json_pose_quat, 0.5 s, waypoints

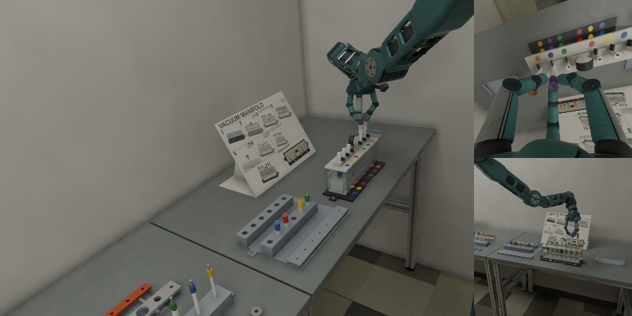R 582 -163 209, 0 0 -100, 30 95 0, 19, tips 0 -19 153, 15 9 152, -15 9 152. Base. Camera -405 653 674, 86 -29 -41, -38 -91 -15
{"arm": {"position": [0.582, -0.163, 0.209], "rotation": [0.001, -0.150, -0.989, 0.000], "gripper": 0.019, "thumb": [0.000, -0.019, 0.153], "index": [0.015, 0.009, 0.152], "middle": [-0.015, 0.009, 0.152]}, "base": [0.000, 0.000, 0.000]}

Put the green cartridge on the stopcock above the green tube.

{"arm": {"position": [0.582, -0.162, 0.221], "rotation": [0.001, -0.145, -0.989, 0.000], "gripper": 0.025, "thumb": [0.000, -0.022, 0.153], "index": [0.019, 0.011, 0.152], "middle": [-0.019, 0.011, 0.152]}}
